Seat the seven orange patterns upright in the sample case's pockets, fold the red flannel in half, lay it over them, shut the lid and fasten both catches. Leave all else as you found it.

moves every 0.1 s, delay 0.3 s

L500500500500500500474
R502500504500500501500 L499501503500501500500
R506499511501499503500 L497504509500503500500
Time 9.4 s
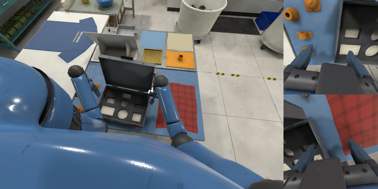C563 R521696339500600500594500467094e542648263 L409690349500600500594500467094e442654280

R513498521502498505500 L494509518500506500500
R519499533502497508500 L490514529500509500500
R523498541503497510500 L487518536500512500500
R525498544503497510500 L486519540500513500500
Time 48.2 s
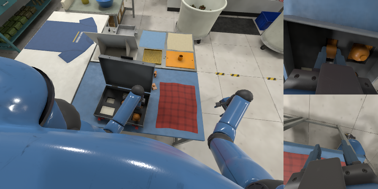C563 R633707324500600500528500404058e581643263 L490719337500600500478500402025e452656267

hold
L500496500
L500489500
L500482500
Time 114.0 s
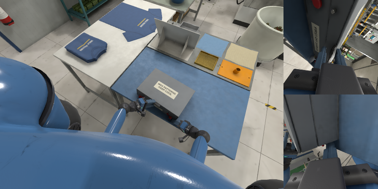C563 R552723311443561556557578474000e545655218 L518705339585539535527410536026e445654248

R499489502
R500484502
R499481503
R495485504
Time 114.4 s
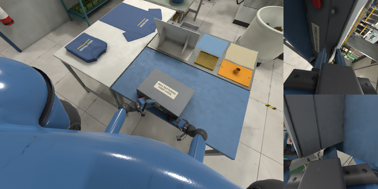C563 R549723312444561555557577473000e545655217 L518705339585539535527410536026e445654248

R494485506
R493486507
R492489507
R492492507
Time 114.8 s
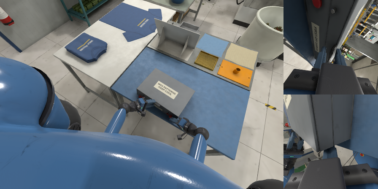C563 R548715314444561556557577473000e545654215 L519705339585539535527410536026e445654248

R494496506
R496498505 L500507500
L499503500
R498498504 L496499498
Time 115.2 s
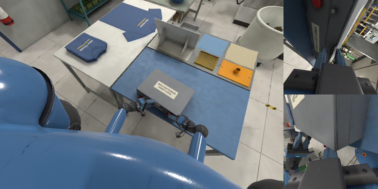C563 R545711316443561556557577473000e545654214 L518705339585539535527410536026e445654248

R502495500 L487493495
R506492497 L480489493
R504495497 L486492494
R502499498
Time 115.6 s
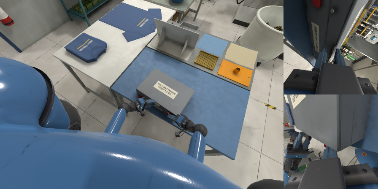C563 R543710316443562555558577473000e544654213 L517705338585541535528411537025e444654247

hold
hold
hold
hold
